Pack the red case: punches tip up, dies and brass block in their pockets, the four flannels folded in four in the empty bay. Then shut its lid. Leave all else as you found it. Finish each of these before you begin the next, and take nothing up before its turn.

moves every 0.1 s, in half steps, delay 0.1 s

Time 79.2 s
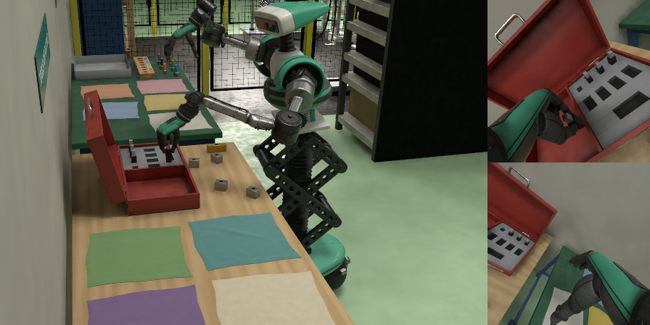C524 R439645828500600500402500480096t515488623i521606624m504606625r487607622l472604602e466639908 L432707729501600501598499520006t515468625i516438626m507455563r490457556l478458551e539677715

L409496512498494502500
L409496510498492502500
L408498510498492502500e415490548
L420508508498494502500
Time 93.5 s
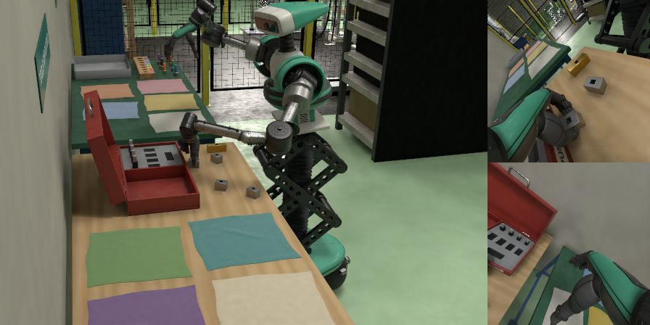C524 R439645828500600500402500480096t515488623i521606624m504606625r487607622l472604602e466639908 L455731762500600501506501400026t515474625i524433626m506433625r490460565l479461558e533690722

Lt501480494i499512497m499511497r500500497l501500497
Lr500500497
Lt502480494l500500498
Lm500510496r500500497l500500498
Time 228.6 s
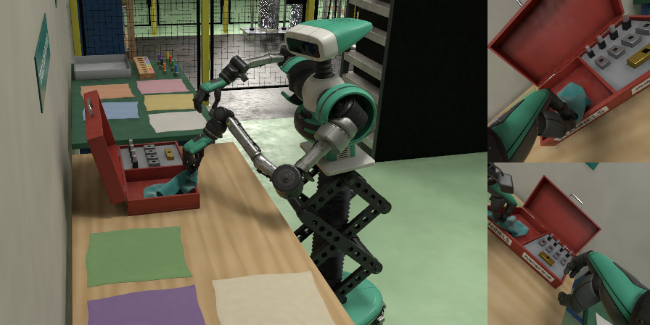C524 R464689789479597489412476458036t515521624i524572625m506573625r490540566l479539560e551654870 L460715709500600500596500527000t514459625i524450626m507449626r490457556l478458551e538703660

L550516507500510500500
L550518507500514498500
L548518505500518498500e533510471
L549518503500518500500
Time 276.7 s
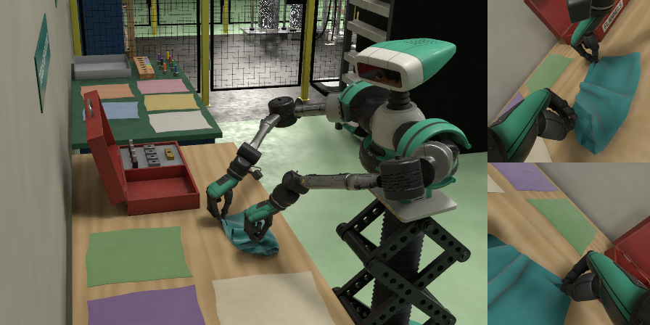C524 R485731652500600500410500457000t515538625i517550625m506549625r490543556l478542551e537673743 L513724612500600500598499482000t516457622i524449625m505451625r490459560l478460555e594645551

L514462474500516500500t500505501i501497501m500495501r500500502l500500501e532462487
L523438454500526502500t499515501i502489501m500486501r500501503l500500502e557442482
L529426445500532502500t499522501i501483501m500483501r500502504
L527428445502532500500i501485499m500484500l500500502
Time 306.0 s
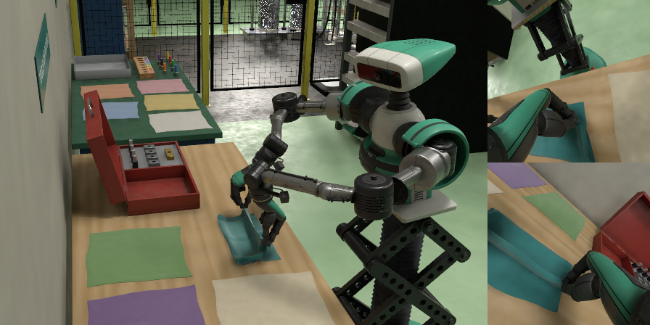C524 R503724660500600500403500474000t515538625i517550625m506548625r490543556l478542551e541672752 L520724605475594478429466438000t515456624i524451625m506453626r490457556l478458551e582663560

R518530504 L518528504506500493500
R512522503e502502500 L512522503505500495500
R508516502 L508516502503500497500
R504508501
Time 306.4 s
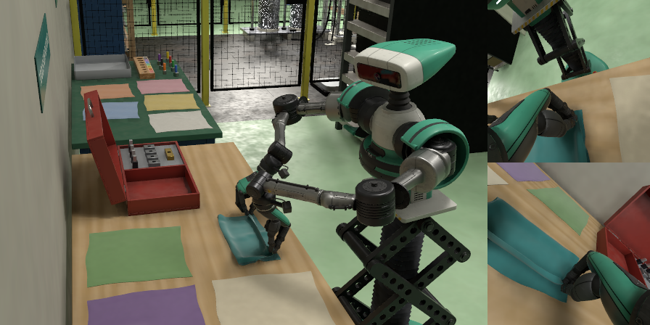C524 R508732661500600500404500474000t515538625i517550625m506548625r490543556l478542551e542674753 L525731606480596483427473438000t515456624i524451625m506453626r490457556l478458551e583666560

hold
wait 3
Ri502486494m499487492 Lt504468482m498516489
Rt502523490i503491496m499494495r500499502l500499501 Lt503478489i497509496m499508493r500501502l500501501
Rt501505496i505504499m501508499r500498506l501499503 Lt501499497i500495499m500493498r500502507l500501503
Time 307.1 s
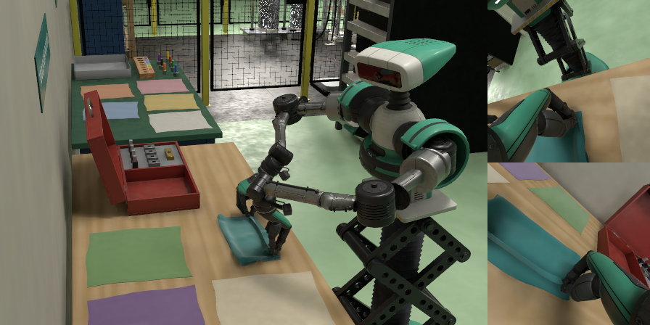C524 R508733661500600500404500474000t515538625i517550625m506548625r490543556l478542551e542674753 L525732606480597483426474438000t515456624i524451625m506453625r490457556l478458551e583667560

Rt500491499i505514501m501518502r500497507l501498507 Lt500515500i500485500m500486499r500502506l501503506
Rt498487500i504517501m501521503r500498507l501499505 L502500500t499518501i499483500m499483501l501502507
Rt499486501i502514500l500499503 Lt499520502i499485500m500482502r500500502
Rt499494501i501505500m500504500l500500502 Lt499508501i499493500m500492501r500500502
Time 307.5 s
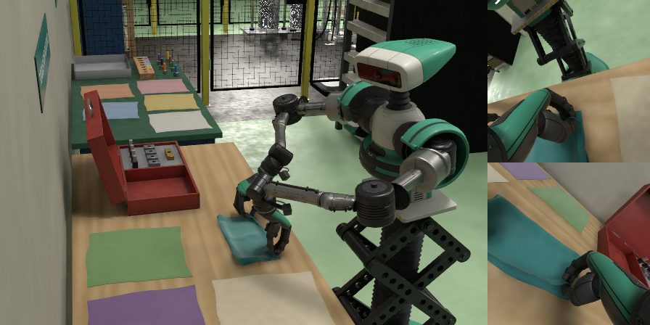C524 R508733661500600500403500474008t516536624i522558625m506559625r490541562l479540555e542674753 L525732606480597483426474438004t516462623i524442625m506444624r490459562l479461555e583667560

Rt500499500r500500502 Lt500502500i500499500m500498500r500500502
Rl500500502 Lt500498500m500502500r500500502l500500501
Ri500499500 Lr500500502
Li500501500
hold
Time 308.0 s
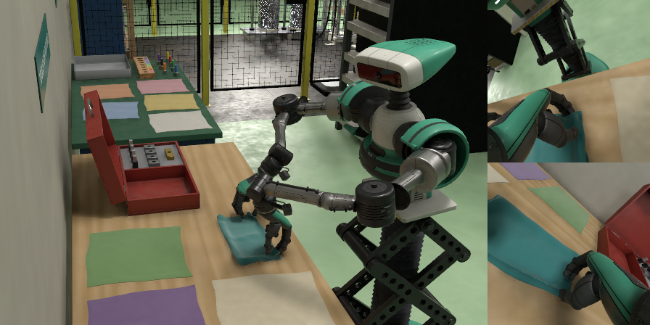C524 R508733661500600500403500474025t515527624i524567626m506567625r490540566l478539559e542674753 L525732607481597483426474438025t515473624i524433625m506434625r490459565l479461560e583667560

hold
R504490501t500495500i500505500m500505500 L504484501502498500500t500505500i500495500m500495500
R507476504t500492500i500508500m500508500 L506468501502494498500
R506460510500498500500i500507500 L502458498505484497500
R504452517 L498462498505476495500
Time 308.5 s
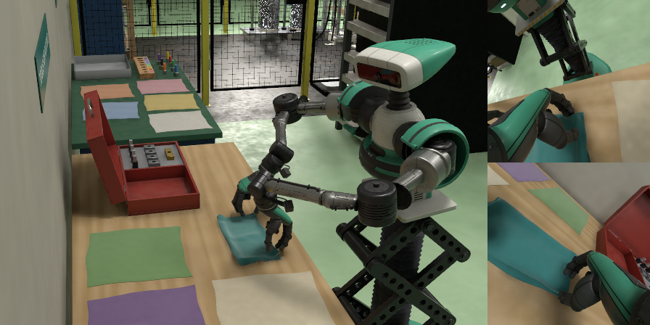C524 R509731661500600500403500474032t515523624i524571626m506571625r490540566l478539559e542673754 L526729607481597484427475436031t515476624i524430625m506430625r490459566l479461560e584666559

R498450526502496500500 L493468494507470495500e509486490
R493452531502494498500 L491476494507466495500
R489454532500494498500 L489480493507464495500
R488454534500494500500 L489480493507464495500
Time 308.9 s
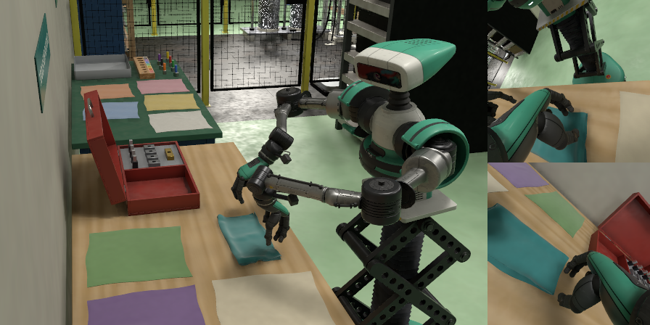C524 R508720667500600501404500471040t515519624i524574626m506574625r490540566l478539559e545669759 L525722606488598485443481420034t515478624i524429625m506429625r490459566l479461560e586663557

R485458538500494500500 L489482493507464495500
R485460540500494500500 L487484493507464495500
R482466543500494502500 L487488493507464495500
R482470545499494504500 L485488493507466495500
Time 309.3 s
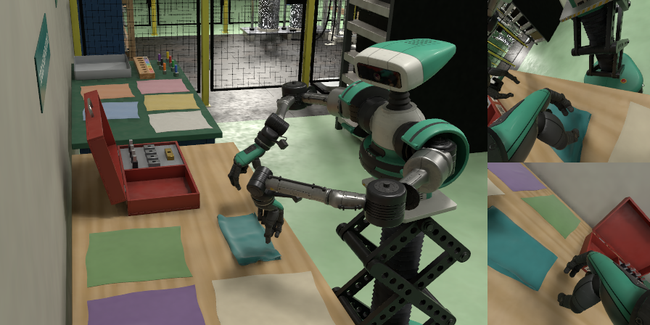C524 R505712675500600500406500467040t515519624i524574626m506574625r490540566l478539559e549664766 L523719604495599488465487407034t515478624i524429625m506429625r490459566l479461560e588664555

R481474549499494504500 L485492494509466498500
R479478548497494503500 L485494494508464500500e515496487
R478480550497494503500 L485498494508464500500
R478482550499494506500 L482500496506464499500
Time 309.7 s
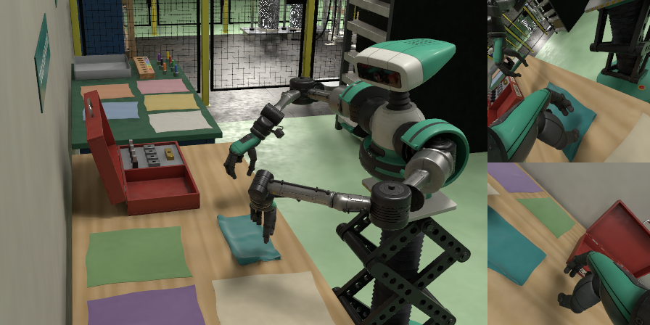C524 R501707684497600499407497463040t515519624i524574626m506574625r490540566l478539559e557662773 L520718603499600492489492401034t515478624i524429625m506429625r490459566l479461560e590664553

R478482550499494506500 L480504498508464500500
R477484548499494504500 L480504498508464502500
R480484545499496504500 L484504496506468501500
R483486537499496504500 L488504497504474501500
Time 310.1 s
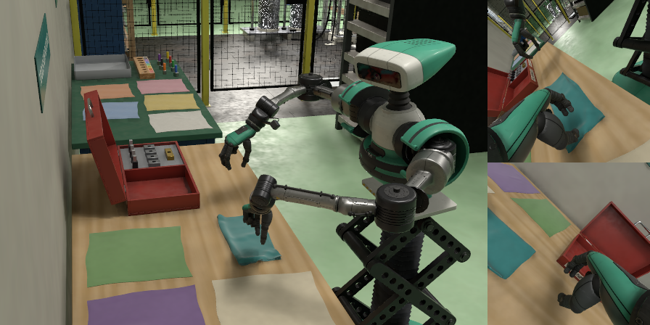C524 R496704693494600498409494459040t515519624i524574626m506574625r490540566l478539559e564660779 L516718603500600497511497401034t515478624i524429625m506429625r490459566l479461560e593665551

R489490528 L490502498504482501500
R492494519500498502500 L492502498504486501500
R495496511
hold
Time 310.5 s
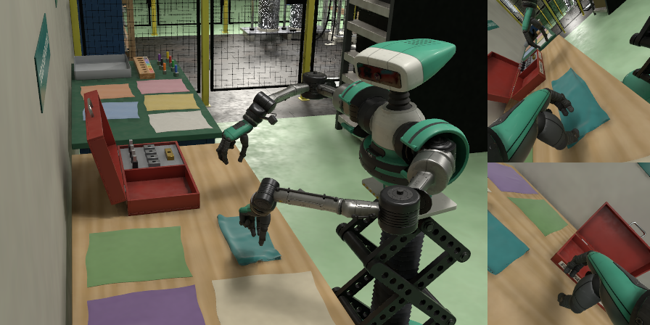C524 R493702699492600497410492457040t515519624i524574626m506574625r490540566l478539559e569659781 L514719603500600500527500404034t515478624i524429625m506429625r490459566l479461560e595665550

hold
hold
L504520509
L509542516498500500500e497508503
L509558516e495512505
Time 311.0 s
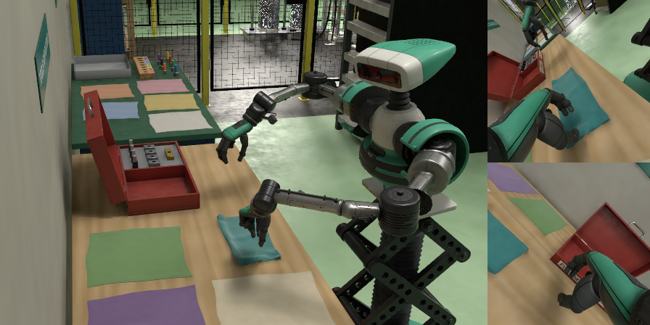C524 R493701700492600497410491457040t515519624i524574626m506574625r490540566l478539559e569659782 L514721604500600500527500404034t515478624i524429625m506429625r490459566l479461560e595666550

L504556509
L503550505
L502534502
L500518500
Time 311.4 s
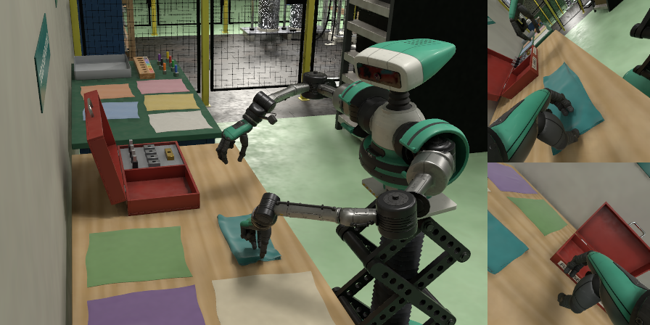C524 R493702699492600497410492457040t515519624i524574626m506574625r490540566l478539559e569659782 L515732605500600499527499404034t515478624i524429625m506429625r490459566l479461560e594669551

hold
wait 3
L500502500
L502504500
L502504500
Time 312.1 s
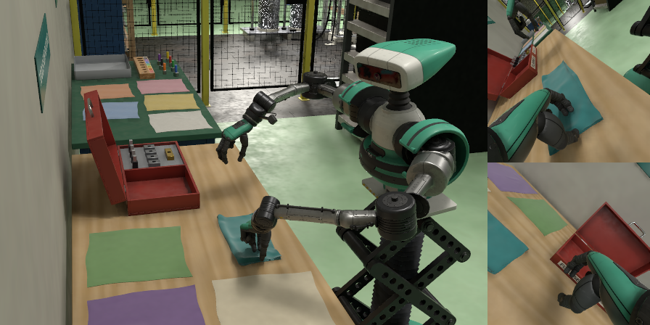C524 R493702700492600497410492457040t515519624i524574626m506574625r490540566l478539559e569659782 L515734605500600499527499404034t515478624i524429625m506429625r490459566l479461560e594670551

L500504500
L500506500
hold
hold
Lt500495500i500504500m500504500
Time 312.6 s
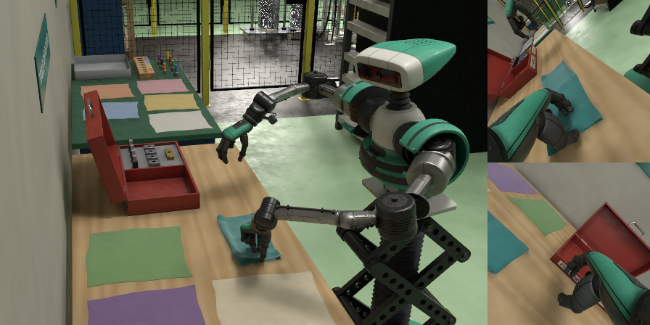C524 R493701700492600497410491457040t515519624i524574626m506574625r490540566l478539559e569659782 L515735606500600500527500404034t515478624i524429625m506429625r490459566l479461560e594671551

hold
Li500504500m500505500
L500504498t500496500i500504500m500505500
Lt500496500i500504500
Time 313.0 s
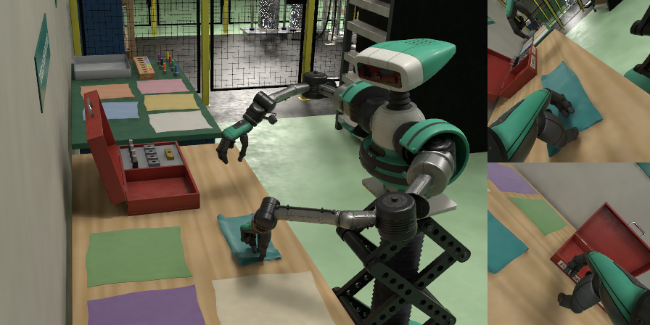C524 R493702700492600497410491457040t515519624i524574626m506574625r490540566l478539559e569659782 L515734606500600500527500404027t515474624i524432625m506433625r490459566l479461560e594671551

Lt500496500i500504500m500505500
Lt500495500i500505500m500505500
Lt500495500i500505500m500505500
Lt500495500i500505500m500505500
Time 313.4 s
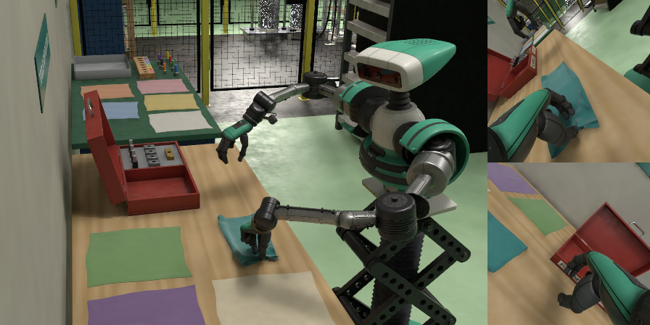C524 R493701700492600497410491457040t515519624i524574626m506574625r490540566l478539559e569659782 L515734606500600500527500404018t515471625i524437625m506438625r490459566l479461560e594671551

Lt500495500i500505500m500505500
Lt500494500i500505500m500505500
Lt500494500i500505500m500506500
Lt500493500i500506500m500506500
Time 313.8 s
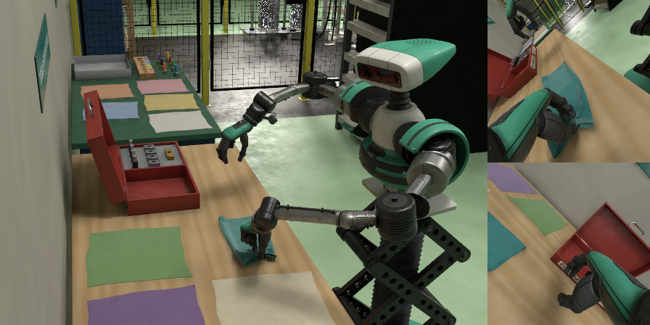C524 R493701700492600497410491457040t515519624i524574626m506574625r490540566l478539559e569659782 L515734606500600499527500404009t515466625i524443626m506443626r490459566l479461560e594671551

Lt500493500i500506500m500506500
Lt500492499i500506499m500506499
Lt500491499i500507498m500507499
L500504498t501489497i499504499m499505498
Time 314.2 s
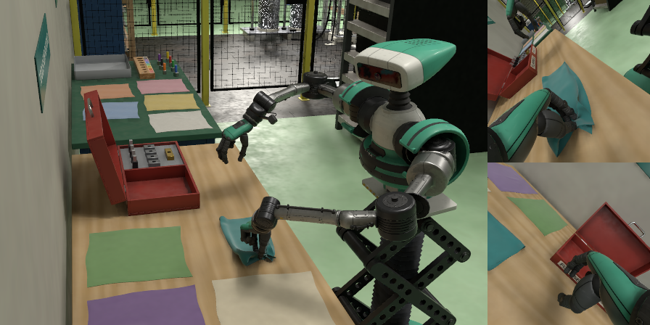C524 R493701700492600497410491457040t515519624i524574626m506574625r490540566l478539559e569659782 L515734606500600499527500404000t515463626i524449626m507448626r490459566l479461560e594671551

Lt502479492i497508497m498509495r500500498l501499498
Lt503470487i496511495m498514492r500500497
Lt503469486i496512495m499515492l501500497
Lr500500497l500500497
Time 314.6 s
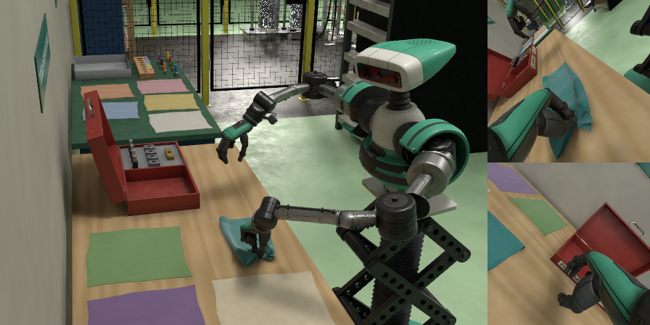C524 R493701699492600497410491457040t515519624i524574626m506574625r490540566l478539559e569659782 L515734605500600499527499404000t515456624i523454624m505450626r490459563l479460558e594671551

Lt504479490r500500497
L500504500m501509494l500500498
Lr500500497l501499498
Ll501499498
Lr500499497l500499498
Ll500500498
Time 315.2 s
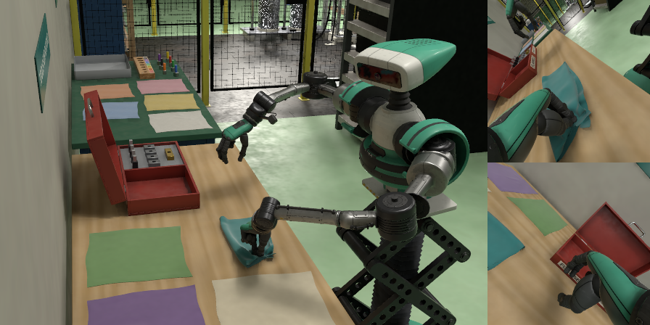C524 R493701700492600497410491457040t515519624i524574626m506574625r490540566l478539559e569659782 L515734605500600499527499404000t514451623i522453625m504453624r490460559l479460554e594671551

Ll500500498
Lr499499499l500499498
Lr499499499
hold
Lr500499499
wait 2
L500492502
L499480506
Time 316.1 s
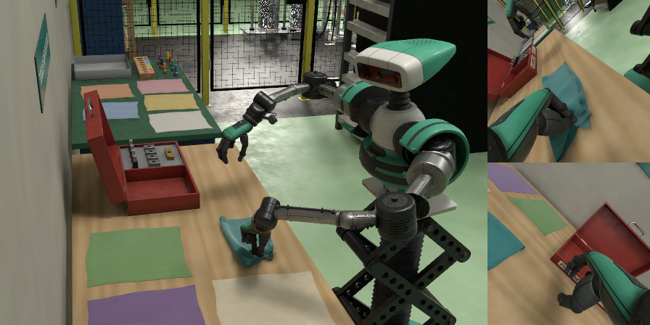C524 R493701700492600497410491457040t515519624i524574626m506574625r490540566l478539559e569659782 L515734605500600499527499404000t514451623i522453625m505453624r490457556l478459551e594671551

L495464511
L496452516502500500500
L495446521
L494448525
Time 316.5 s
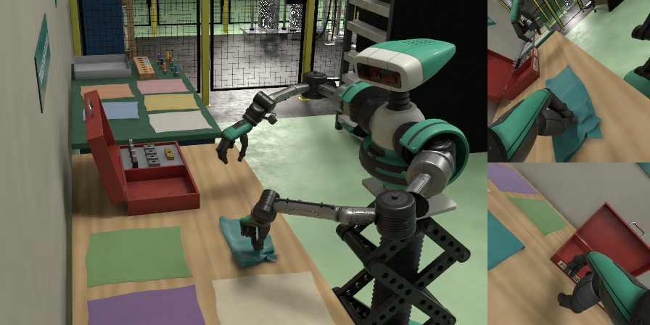C524 R493702700492600497410492457040t515519624i524574626m506574625r490540566l478539559e569659782 L515728607500600500526500404000t514451623i522453625m505453624r490457556l478459551e594669551

L491450529t502495498i500502499m501501499
L491452531r500500502l500500502e481476510
L492456537m501502499r500501503l500501503
L491460541t502492497i498505498m500504498r500500501l500500501
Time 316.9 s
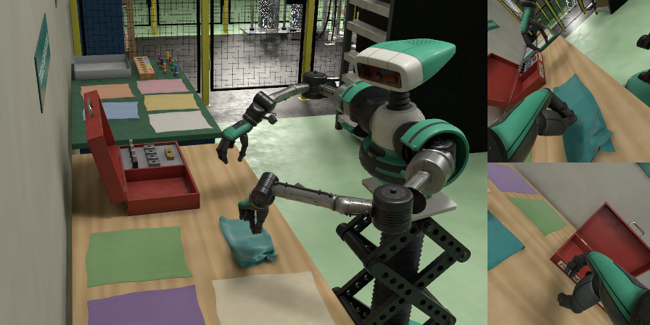C524 R493701700492600497410492457040t515519624i524574626m506574625r490540566l478539559e569659782 L513718613500600500527500404000t515451623i524451625m505452624r490457556l478459551e591665552

L488464544t500497498i499503499m500502499r500499498l500499498
L487470546t499503500i501500500m500499501r500499498l500499498
L488478542t499504500i501499500m500498501r500501501l501501501
L490484537t499503500r500502504l501502504
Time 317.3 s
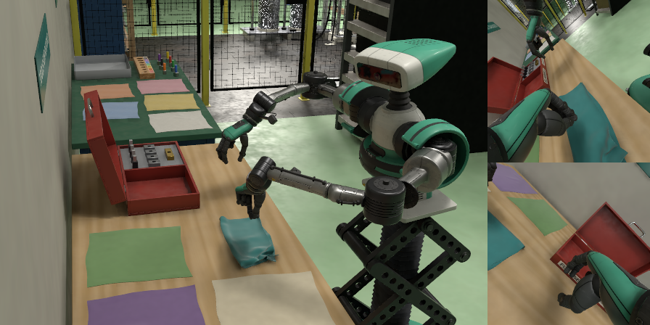C524 R493702700492600497410492457040t515519624i524574626m506574625r490540566l478539559e569658782 L511711622500600500527500404000t515452622i524450625m505451625r490457556l478458551e586662556

L494488527500500500500t499502500m499498501
L495490521t500502500
Lt500502500i501500501
L499498504
